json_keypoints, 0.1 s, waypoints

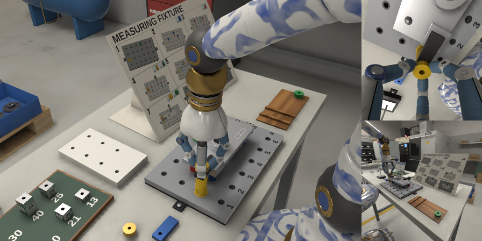R 333 -5 103, 0 2 -100, -100 6 0, 22, tips 0 -18 146, 14 13 146, -16 12 146. Base. Camera 85 442 593, 45 -67 -60, -83 -55 -1
{"arm": {"points": [332.5, -6.5, 222.5, 353.7, -6.0, 102.5, 311.7, -3.4, 102.5], "thumb": [0.0, -18.4, 145.8], "index": [14.1, 12.8, 146.2], "middle": [-15.8, 11.5, 146.1]}, "base": [0.0, 0.0, 0.000]}

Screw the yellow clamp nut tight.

{"arm": {"points": [332.5, -5.7, 223.5, 346.9, -6.0, 103.6, 319.5, -2.0, 103.5], "thumb": [0.0, 0.0, 136.6], "index": [-10.5, -4.4, 129.1], "middle": [10.3, -3.8, 128.4]}, "base": [0.8, 0.5, -0.001]}
